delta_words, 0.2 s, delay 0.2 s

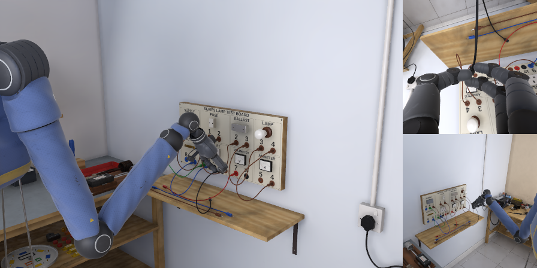R 68 533 1577, 44 82 37, -51 -11 86, 0, tips 0 -7 158, 15 17 164, -15 0 157. Base. Camera 1577, 0 24 97, 100 1 0

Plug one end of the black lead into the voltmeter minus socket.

R left 3 down 59 away 60 tipnear 4 ccw 13 tipright 3t500517488i500478487m500490494 B500500500
